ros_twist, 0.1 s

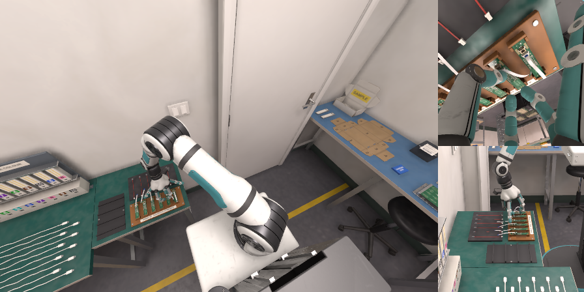R 451 303 853, -34 0 -94, -94 0 34, 31, tips 0 -23 146, 109 -36 132, 14 19 146, -14 19 146, -113 -36 129. Base. Camera 13 158 1731, 58 -26 -77, -40 -92 0

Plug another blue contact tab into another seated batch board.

twist: {linear: {x: 0.000, y: 0.003, z: 0.019}, angular: {x: 0.05, y: -0.31, z: 0.00}}
gripper: {position: 0.032}
thumb: {thumb_x: 0.000, thumb_y: 0.000, thumb_z: 0.000}
index: {index_x: 0.000, index_y: 0.000, index_z: 0.000}
middle: {middle_x: 0.000, middle_y: 0.000, middle_z: 0.000}
ring: {ring_x: 0.000, ring_y: 0.000, ring_z: 0.000}
little: {little_x: 0.000, little_y: 0.000, little_z: 0.000}
cmd_vel: {linear: {x: 0.000, y: 0.000}, angular: {z: 0.00}}
